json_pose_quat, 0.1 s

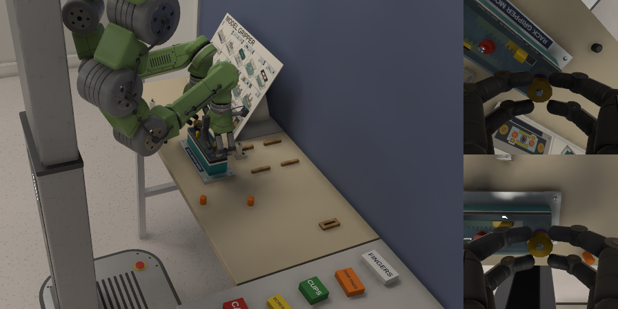R 336 -70 89, 0 0 -100, 3 -100 0, 15, tips 19 -15 131, 18 15 130, -18 15 131, -18 -15 130. L 335 82 90, 0 0 -100, -61 79 0, 15, tips 18 15 131, 18 -15 131, -18 -15 131, -18 15 131. Base. Camera -235 -1213 1050, 38 70 -60, 90 -42 8
{"right": {"position": [0.336, -0.070, 0.089], "rotation": [0.002, 1.000, 0.016, -0.001], "gripper": 0.015, "thumb": [0.019, -0.015, 0.131], "index": [0.018, 0.015, 0.130], "middle": [-0.018, 0.015, 0.131], "ring": [-0.018, -0.015, 0.130]}, "left": {"position": [0.335, 0.082, 0.090], "rotation": [0.001, -0.322, 0.947, 0.002], "gripper": 0.015, "thumb": [0.018, 0.015, 0.131], "index": [0.018, -0.015, 0.131], "middle": [-0.018, -0.015, 0.131], "ring": [-0.018, 0.015, 0.131]}, "base": [0.000, 0.000, 0.000]}

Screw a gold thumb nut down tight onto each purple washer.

{"right": {"position": [0.336, -0.070, 0.088], "rotation": [-0.003, 0.960, 0.278, -0.001], "gripper": 0.006, "thumb": [0.019, -0.010, 0.131], "index": [0.018, 0.010, 0.130], "middle": [-0.018, 0.010, 0.131], "ring": [-0.018, -0.011, 0.130]}, "left": {"rotation": [0.000, -0.564, 0.826, 0.002], "gripper": 0.006, "thumb": [0.018, 0.010, 0.131], "index": [0.018, -0.010, 0.131], "middle": [-0.018, -0.010, 0.131], "ring": [-0.018, 0.010, 0.131]}}
